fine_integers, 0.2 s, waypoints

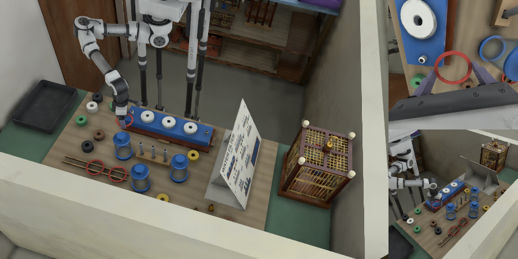R 641 -38 120, 1 1 -100, 94 35 1, 85. Base. Camera 1562 504 1446, -59 -12 -80, -29 96 7
64087,-3806,12011,17905,25743,184,8514,0,0,0

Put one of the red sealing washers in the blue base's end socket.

60129,579,12417,17951,25806,144,8200,2,-1,0
